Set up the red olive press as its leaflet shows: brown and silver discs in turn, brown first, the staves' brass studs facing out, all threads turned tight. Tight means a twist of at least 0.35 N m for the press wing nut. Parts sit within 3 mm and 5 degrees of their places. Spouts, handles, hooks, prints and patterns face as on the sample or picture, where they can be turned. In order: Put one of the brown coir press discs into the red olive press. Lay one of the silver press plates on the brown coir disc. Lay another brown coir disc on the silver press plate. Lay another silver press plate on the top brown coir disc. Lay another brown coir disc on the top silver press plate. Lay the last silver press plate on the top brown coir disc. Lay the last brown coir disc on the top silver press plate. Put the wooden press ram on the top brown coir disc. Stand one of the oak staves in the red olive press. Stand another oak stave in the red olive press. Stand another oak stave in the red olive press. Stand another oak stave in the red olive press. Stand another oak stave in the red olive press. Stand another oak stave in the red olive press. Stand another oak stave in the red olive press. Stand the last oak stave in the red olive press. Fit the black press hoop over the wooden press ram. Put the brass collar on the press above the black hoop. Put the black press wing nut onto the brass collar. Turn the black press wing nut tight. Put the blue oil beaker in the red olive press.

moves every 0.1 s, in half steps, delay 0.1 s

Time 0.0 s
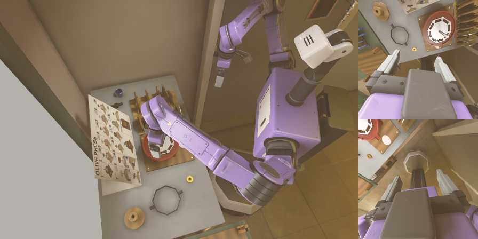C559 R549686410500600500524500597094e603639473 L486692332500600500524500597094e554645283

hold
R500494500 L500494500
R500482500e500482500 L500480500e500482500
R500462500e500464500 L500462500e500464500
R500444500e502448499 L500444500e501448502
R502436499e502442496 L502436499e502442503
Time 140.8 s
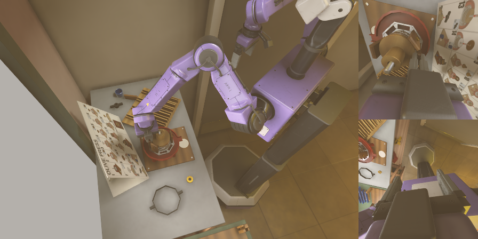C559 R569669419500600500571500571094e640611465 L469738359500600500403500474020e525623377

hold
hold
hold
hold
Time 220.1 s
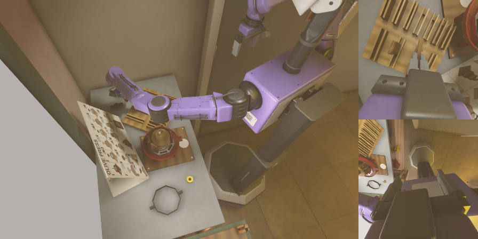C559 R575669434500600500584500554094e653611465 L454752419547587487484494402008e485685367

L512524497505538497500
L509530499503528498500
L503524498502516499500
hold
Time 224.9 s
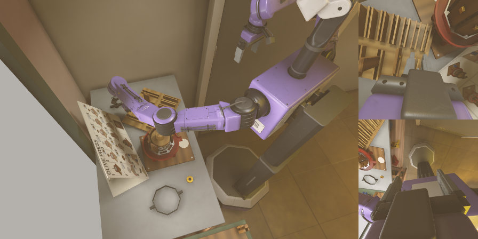C559 R576670425500600500580500560094e652611460 L458751400546587482468498405020e491686352

hold
hold
hold
hold
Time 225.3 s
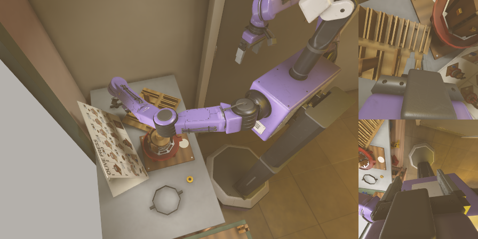C559 R576670425500600500580500560094e652611460 L458751400546587482468498405020e491685351

hold
L503500501503500508500
L503502505505502516500
L505504508508502523500
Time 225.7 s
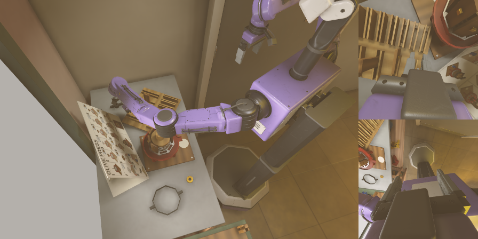C559 R576669424500600500580500560094e652611460 L459751400545588483468498405020e491685351

L508504509511502529500
L509504511514502536500
L510506512517504541500
L510506512516504544500
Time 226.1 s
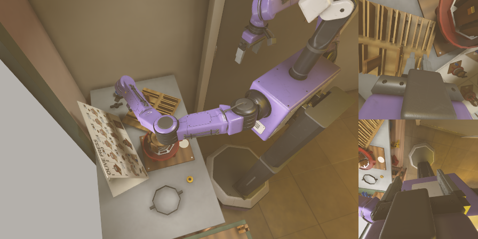C559 R576669424500600500580500560094e652611460 L460752401528595488467498406020e492684342

L510506515517504546500
L511504517517504546500
L511502517518504548500
L510502515517504546500
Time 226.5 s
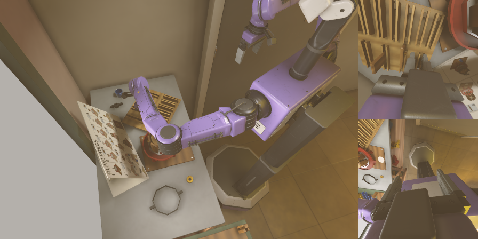C559 R576669424500600500580500560094e652611460 L461753404501600497466498406020e495682332

L510502512517502546500
L511502514517504546500
L510500515518504548500
L511500517518504548500
